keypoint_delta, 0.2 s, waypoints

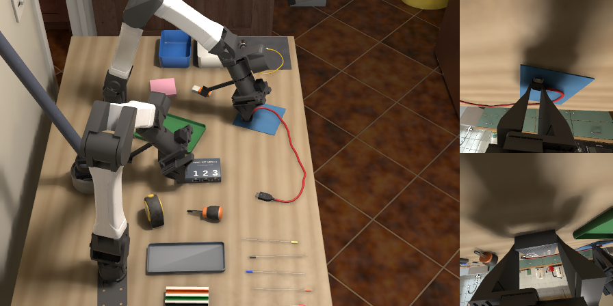R -112 1363 1196, 62 79 4, -7 0 100, 70. L 73 1359 1410, 41 90 -15, 35 0 94, 20. Camera 2232, 1 73 68, 100 -2 0

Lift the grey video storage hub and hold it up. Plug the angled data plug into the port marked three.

R500500500500500510500500490 L500500500497500491504500509
